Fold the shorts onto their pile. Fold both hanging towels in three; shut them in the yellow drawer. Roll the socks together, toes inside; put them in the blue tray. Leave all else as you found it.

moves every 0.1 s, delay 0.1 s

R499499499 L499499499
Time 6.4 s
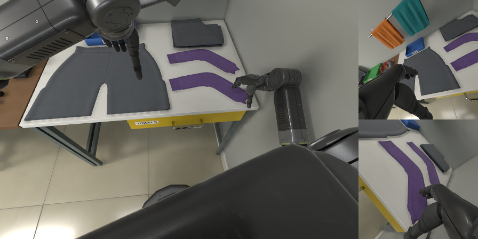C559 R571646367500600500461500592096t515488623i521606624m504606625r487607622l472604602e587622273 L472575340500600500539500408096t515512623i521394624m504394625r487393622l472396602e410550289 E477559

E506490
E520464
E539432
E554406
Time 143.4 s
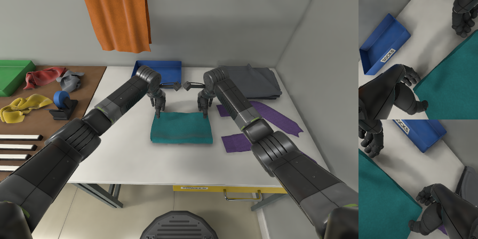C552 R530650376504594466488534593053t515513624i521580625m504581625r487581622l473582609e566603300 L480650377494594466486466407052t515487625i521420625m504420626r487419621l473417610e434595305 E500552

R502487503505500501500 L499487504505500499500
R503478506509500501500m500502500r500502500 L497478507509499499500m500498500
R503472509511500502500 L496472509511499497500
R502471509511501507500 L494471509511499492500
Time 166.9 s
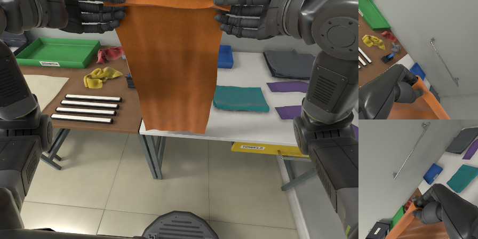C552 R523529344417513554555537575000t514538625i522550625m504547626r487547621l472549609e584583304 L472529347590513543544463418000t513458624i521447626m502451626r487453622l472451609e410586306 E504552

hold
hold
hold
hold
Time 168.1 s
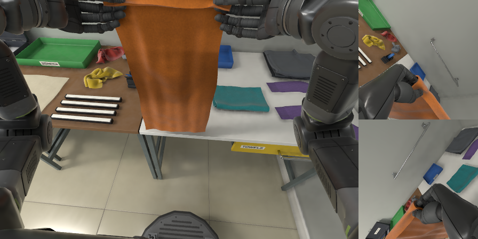C552 R523529344417513554555537575000t514538625i522550625m504547626r487547621l472549609e584583304 L472529347590513543544463418000t513458624i521447626m502451626r487453622l472451609e410586306 E504552

hold
hold
hold
hold
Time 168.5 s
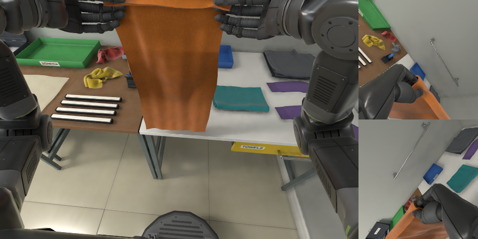C552 R523529344417513554555537575000t514538625i522550625m504547626r487547621l472549609e584583304 L472529347590513543544463418000t513458624i521447626m502451626r487453622l472451609e410586306 E504552

hold
hold
hold
hold
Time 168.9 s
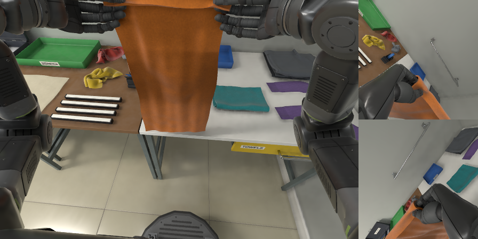C552 R523529344417513554555537575000t514538625i522550625m504547626r487547621l472549609e584583304 L472529347590513543544463418000t513458624i521447626m502451626r487453622l472451609e410586306 E504552

hold
hold
hold
hold
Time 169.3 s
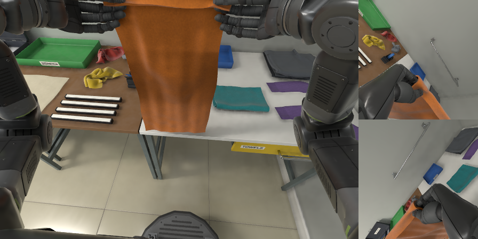C552 R523529344417513554555537575000t514538625i522550625m504547626r487547621l472549609e584583304 L472529347590513543544463418000t513458624i521447626m502451626r487453622l472451609e410586306 E504552

hold
hold
hold
hold
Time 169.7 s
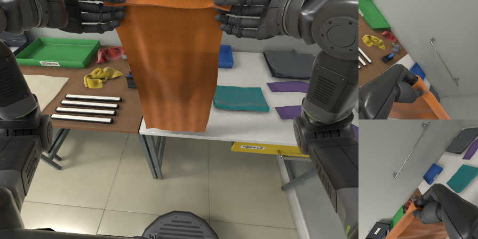C552 R523529344417513554555537575000t514538625i522550625m504547626r487547621l472549609e584583304 L472529347590513543544463418000t513458624i521447626m502451626r487453622l472451609e410586306 E504552

hold
hold
hold
R501499493e504497500 L501499493e495498498
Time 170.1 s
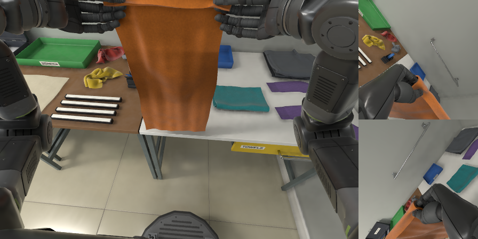C552 R523529344417513554555537575000t514538625i522550625m504547626r487547621l472549609e584583304 L472529347590513543544463418000t513458624i521447626m502451626r487453622l472451609e410586306 E504552

R501501487e508495499 L501501488e490496495
R501504480500500499500e513493498 L500505482500501501500e484496490
R500510478499500498500e518493495 L500511480499502502500e478498486
R500522484497500499500e520502490 L500523485497501502500e476505480
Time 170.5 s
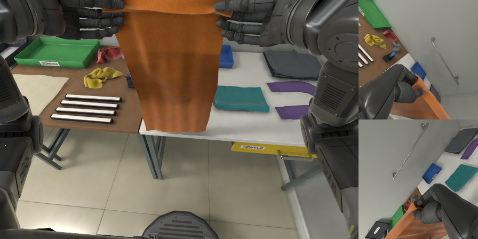C552 R523531338417514555556537575000t514538625i522550625m504547626r487547621l472549609e588581303 L472531342590514542544463418000t513458624i521447626m502451626r487453622l472451609e406585304 E504552

R500534492495500499500e516517484 L501534492495501502500e481517477
R501541498494499499500e512527480 L501540498494501502500
R501541501494499499500e510529478 L500540501494501502500
R502541505494499499500e510527477 L501541505494501502500
